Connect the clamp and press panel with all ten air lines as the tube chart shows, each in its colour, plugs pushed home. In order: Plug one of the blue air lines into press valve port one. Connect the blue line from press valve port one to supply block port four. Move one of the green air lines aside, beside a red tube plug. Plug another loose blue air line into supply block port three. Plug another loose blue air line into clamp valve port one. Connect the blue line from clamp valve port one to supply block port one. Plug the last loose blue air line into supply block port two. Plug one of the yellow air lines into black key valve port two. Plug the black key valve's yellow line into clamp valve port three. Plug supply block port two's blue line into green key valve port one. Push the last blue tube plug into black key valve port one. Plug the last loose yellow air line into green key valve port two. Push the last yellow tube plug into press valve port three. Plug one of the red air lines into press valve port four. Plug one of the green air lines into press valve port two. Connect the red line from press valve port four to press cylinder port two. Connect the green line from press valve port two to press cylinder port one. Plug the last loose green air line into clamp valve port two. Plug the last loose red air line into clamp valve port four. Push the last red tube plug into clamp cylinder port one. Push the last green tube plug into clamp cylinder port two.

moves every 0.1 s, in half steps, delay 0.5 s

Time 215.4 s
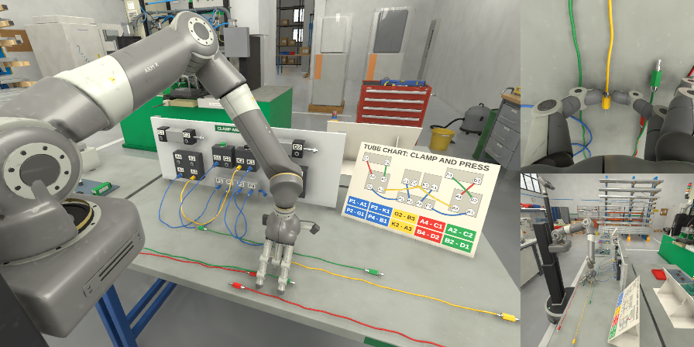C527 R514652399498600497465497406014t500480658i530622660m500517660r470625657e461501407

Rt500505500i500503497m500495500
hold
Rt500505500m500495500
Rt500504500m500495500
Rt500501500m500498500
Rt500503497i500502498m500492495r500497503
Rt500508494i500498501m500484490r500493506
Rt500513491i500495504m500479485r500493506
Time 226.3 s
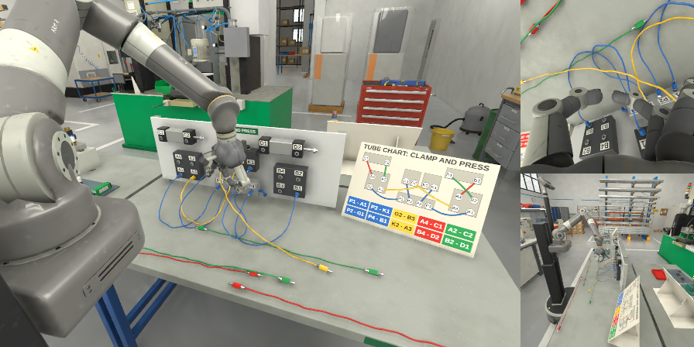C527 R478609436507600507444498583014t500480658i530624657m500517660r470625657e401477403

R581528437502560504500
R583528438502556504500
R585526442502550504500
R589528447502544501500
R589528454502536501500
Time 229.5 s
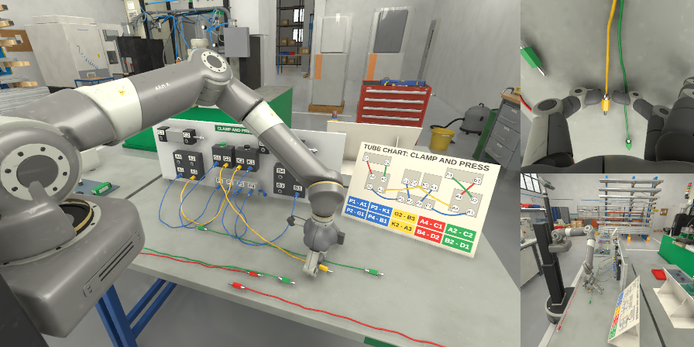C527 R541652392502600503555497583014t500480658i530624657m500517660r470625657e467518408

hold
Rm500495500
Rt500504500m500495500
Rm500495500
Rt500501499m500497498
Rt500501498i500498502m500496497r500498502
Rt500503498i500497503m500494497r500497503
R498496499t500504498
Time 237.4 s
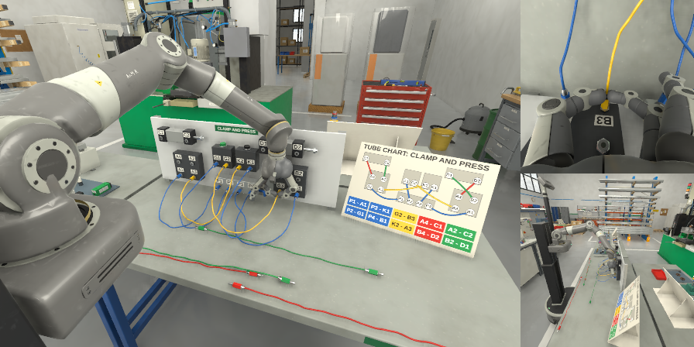C527 R515632463503599511404500528001t500486659i530595676m500510661r470602674e439509417

hold
hold
Rt500508495m500488493r500503498
R496496500t500499500m500499500r500501500
R494482494t500498500m500501500
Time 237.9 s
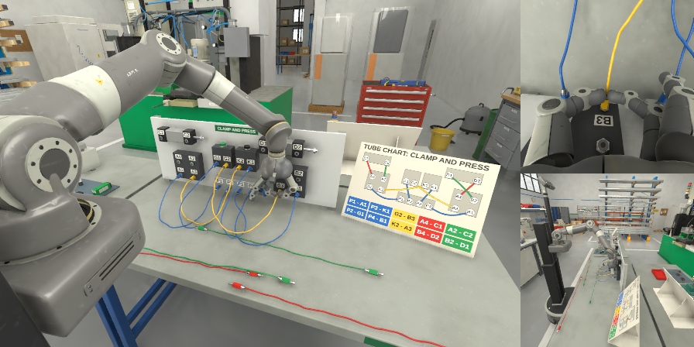C527 R515632463504599513404500528001t500486659i530595676m500510661r470602674e439508417

R497470489t500497500m500503500r500501499
R514472481t500497499m500505500
R530482467t500496499i500514493m500507499r500511493
R517484449i500517491r500515490
R493482435500496500500i500516490m500503500
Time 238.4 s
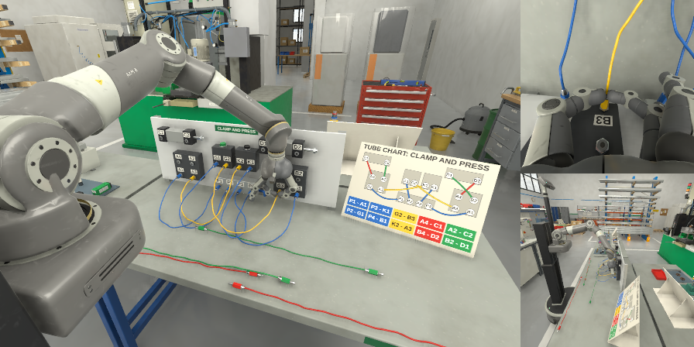C527 R514632463504599513404500528002t500485659i530595676m500510661r470601675e439508417

R477476418500482500500i500515489r500507494
R474474404496466502500i500513490r500505496
R476476398494454501500r500506495
R476476398494446501500i500505496r500506495
R474476402492438502500r500505496
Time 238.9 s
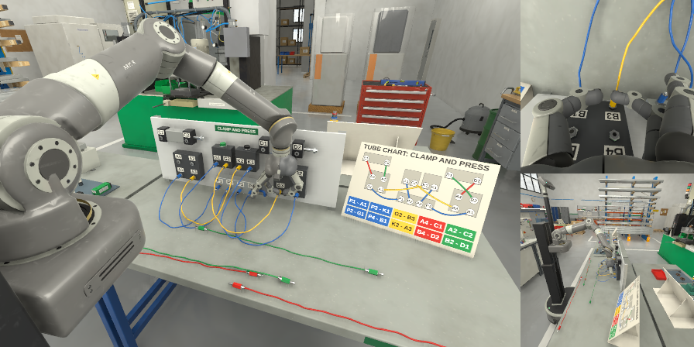C527 R518626455503599513404500528012t500481658i530606671m500516660r470611668e440501415

R474480402492434502500t500501500r500505496
R471486405492434502500r500505496
R469492406491434499500r500504496
R463500407492434498500
R459508407492434498500r500503497
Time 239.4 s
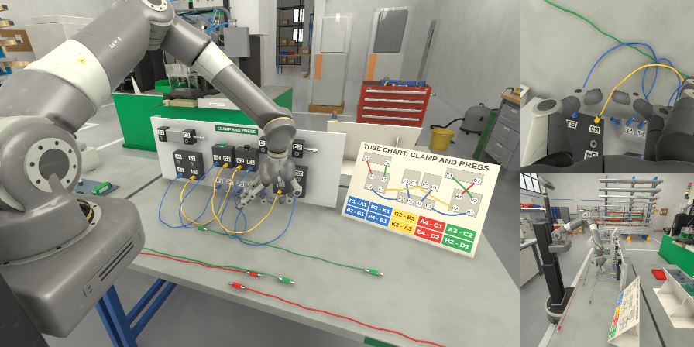C527 R511619429499599512400500494014t500480658i530624658m500518660r470618663e438485408

R456518407492436498500r500503497
R452524410495442497500
R448532412495452497500
R448538416497464498500
R452546440498480499500r500503497
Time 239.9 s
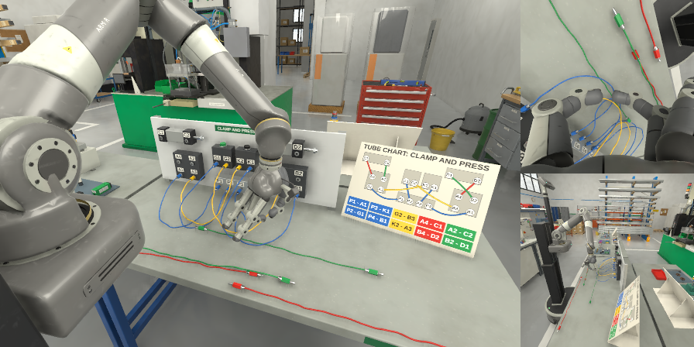C527 R503616405495600504419499441013t500481658i530625657m500518660r470622660e438475401

R460552466e529524511
R473552486e524536522
R488546497r500503497e525536520
R498528499
Rr500503497
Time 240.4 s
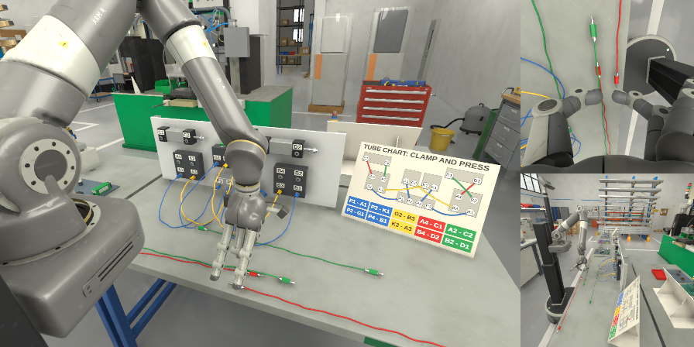C527 R488624378499600497463497407013t500481658i530625657m500518660r470620661e441470396

R499500502500498500500r500503497
Rr500503497
hold
Rr500505496
Rr500506495
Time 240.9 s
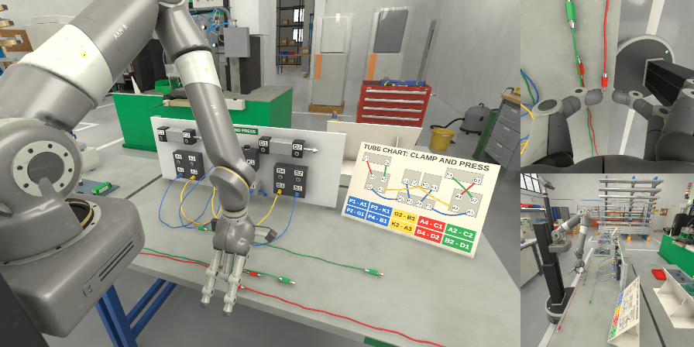C527 R482636374499600497466496406013t500481658i530625657m500518660r470618662e448477399

Rr500505496
Rr500505496
Rr500505496
R503504499r500505496
R510522499500490500500
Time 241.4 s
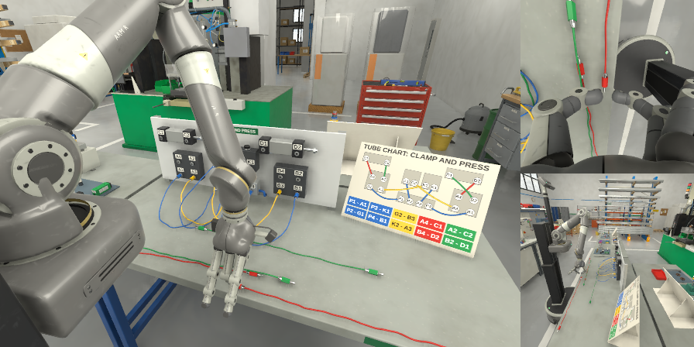C527 R482636374499600497466496406013t500481658i530625657m500518660r470616664e448478399

R517542496500480500500
R514554497500480500500r500502498
R508554498500484500500
R501544498500490500500
R500530500
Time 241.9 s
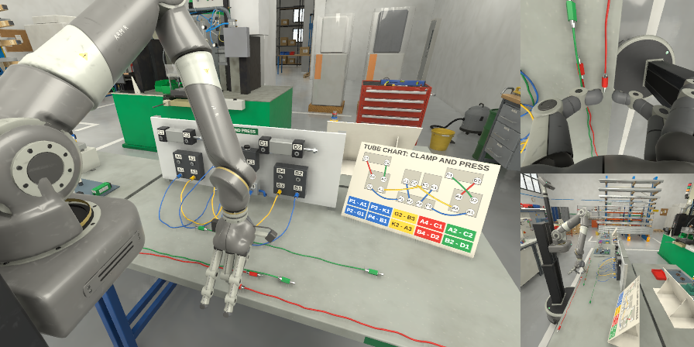C527 R482636374499600497466496406013t500481658i530625657m500518660r470623659e448478399

R500514500
R500504500
R500502500
hold
Rt500499500
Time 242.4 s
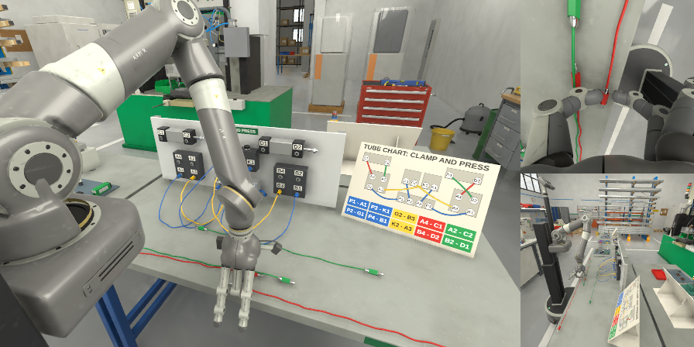C527 R485650373499600496481496402013t500481658i530625657m500518660r470623659e454492406

hold
R500500500
hold
hold
Rt500501500m500499500r500502498
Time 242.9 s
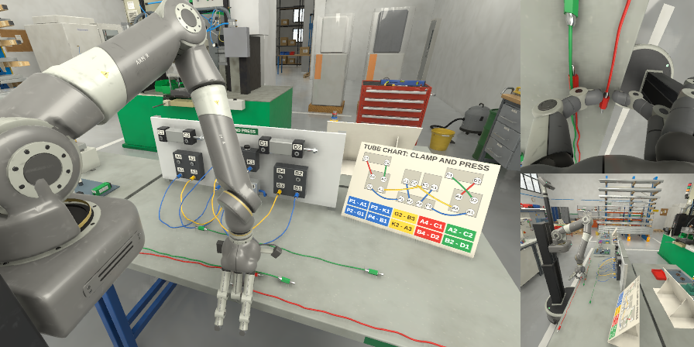C527 R485652373499600496481496402013t500481658i530625657m500518660r470623659e455494407

Rt500505500m500495500
hold
Rt500504500m500495500
Rt500504500m500495500
Rt500499500m500499499
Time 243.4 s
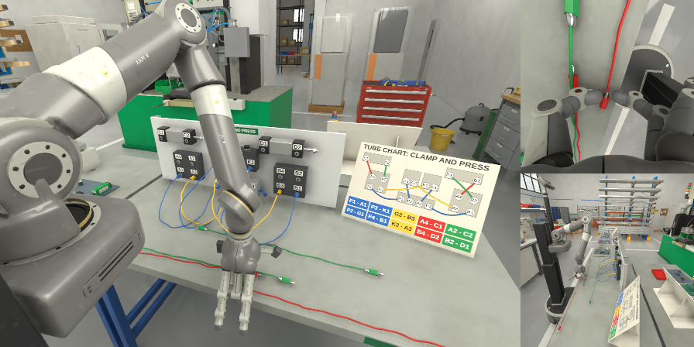C527 R485652373499600496481496402014t500480658i530625657m500518660r470623659e455494407

Rt500501498i500498502m500495497r500500499
R500494500i500496503m500496497r500499501
R500486500t500503499i500496503m500495498
R500472500t500504499i500497502m500495498r500501499
R500456500t500505498i500494504m500494497r500499500
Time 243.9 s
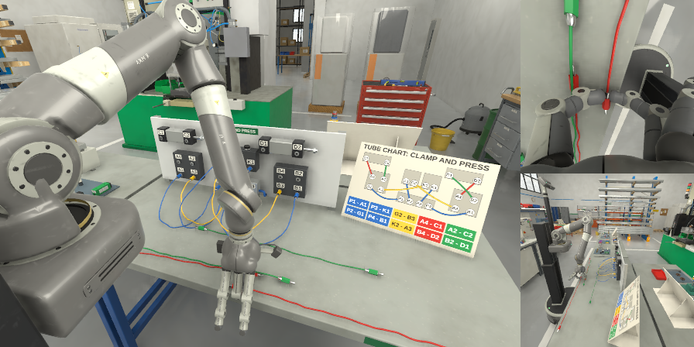C527 R485652373499600496481496402005t500484658i530625657m500513661r470622659e455494407

R503448511500506500500i500494505m500493496r500498501
R507446528497516501500t500505497i500495504m500492496r500495503
R514448539494522501500t500506497i500496503m500491495r500493505
R515456544494528501500i500496503m500490495e444486510
R514468546493532503500t500507496i500496503m500489494r500495503e443508524
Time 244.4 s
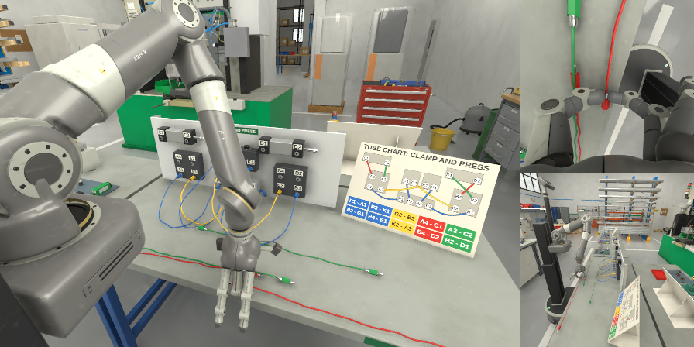C527 R485648373499600496481496402003t500485658i530620661m500511660r470620661e454491405

R516476550493534503500
R518476551493538503500t500508495i500497502m500488493r500497502
R518476555492542505500
R518476558491548506500t500509495i500497501m500486492r500497502e475530525
R521478562491552506500e484536526
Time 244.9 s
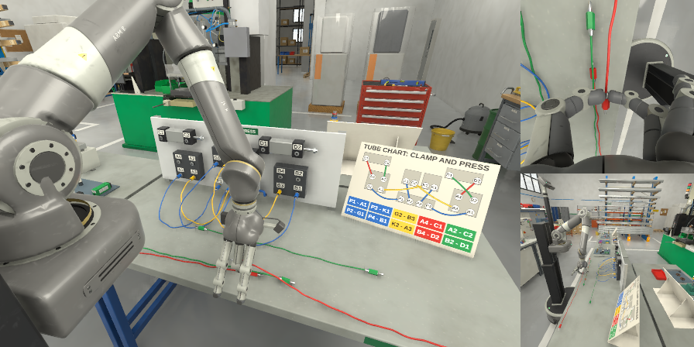C527 R488634381498600494466494406003t500485658i530613666m500511660r470613666e444479402

R522478567492556509500t500510494i500497502m500485491r500497502e507530516
R525476570494560510500i500497502m500484491r500497502e527520505
R526474572495564511500t500511494i500497502m500483490r500497502e540514499
R526476577497568512500t500511493i500497502m500483489r500497502
R528476581499568513500
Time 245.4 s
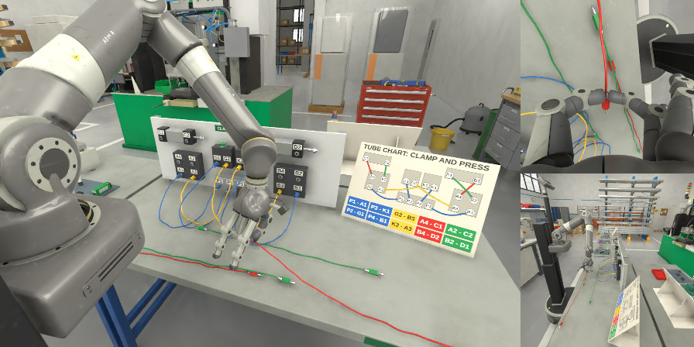C527 R492627395490599489434485426002t500485658i530608669m500511660r470608669e434484408

R530474584501566514500t500512492i500497502m500481488r500497502
R532474590502564513500
R531476594503560511500t500513492i500497501m500480487r500496502
R529482595504544509500
R529490590504528505500t500514491i500497501m500479486r500496502
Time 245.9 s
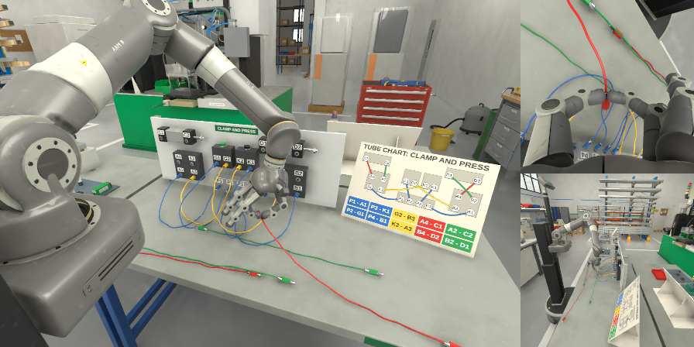C527 R498620415475597493406474476002t500485659i530604672m500511660r470604671e441490410

R526502577i500497501m500478485
R520512559i500497502r500497501
R516516543
R510514530
R505508515502502501500t500515490i500498501r500499501
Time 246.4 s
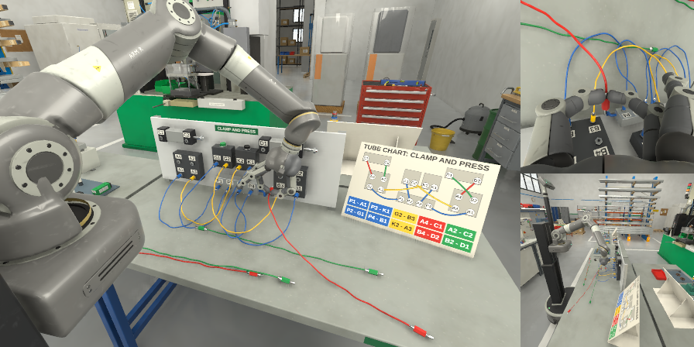C527 R506614440465593509411464527002t500485659i530600674m500511660r470600674e454493407

hold
R500500500503500499500
hold
hold
hold
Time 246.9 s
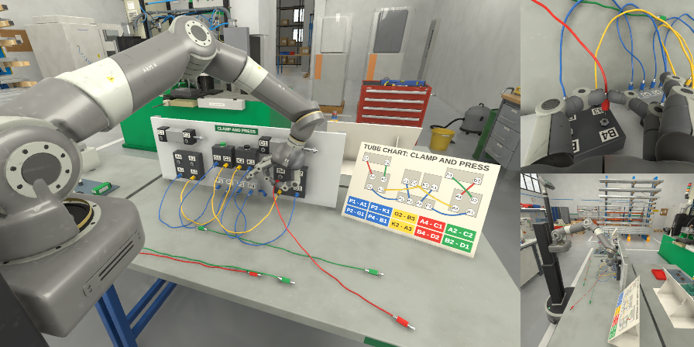C527 R512616455465593512413463532002t500485659i530596676m500511660r470596676e460503408

hold
R504498509
R506498518501498498500
R505502515
R502502508
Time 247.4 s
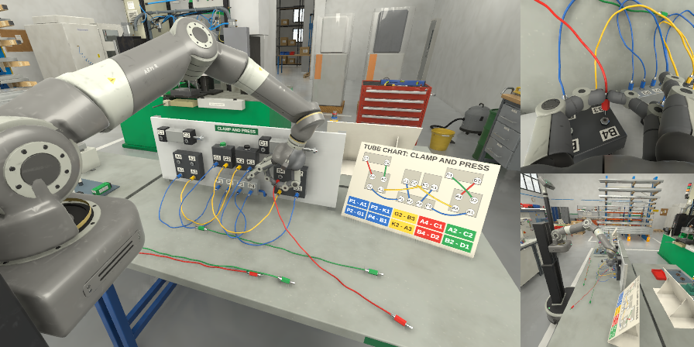C527 R512616456465593513413462532002t500485659i530595676m500511660r470595676e460503408

R501502506
R501502506
R502502508
R504498509503500499500
R503494507509500496500
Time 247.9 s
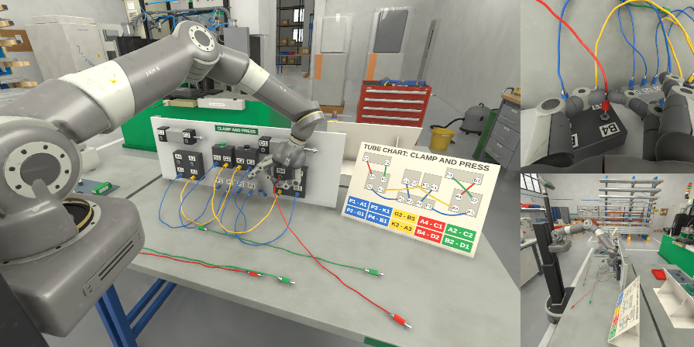C527 R513617459465593513412463531002t500485659i530595676m500511660r470595676e461504408

R503488507517500496500
R503488507514500497500
hold
hold
hold
